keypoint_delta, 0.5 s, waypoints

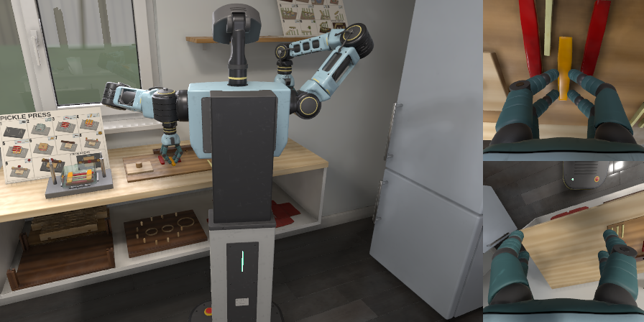R 179 339 1449, 0 100 0, -100 0 -9, 112, tips 19 -66 131, 19 66 131, -19 66 131, -19 -66 131. L -330 626 1530, 0 100 1, 91 0 42, 12, tips 19 14 131, 19 -14 131, -19 -14 131, -19 14 131. Base. Camera 656, 0 38 92, 100 -1 0

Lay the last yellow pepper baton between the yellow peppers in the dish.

R500500500r500500500 L508501472506499499497499496t500500501i500500499m500500500r500500499 B500500500
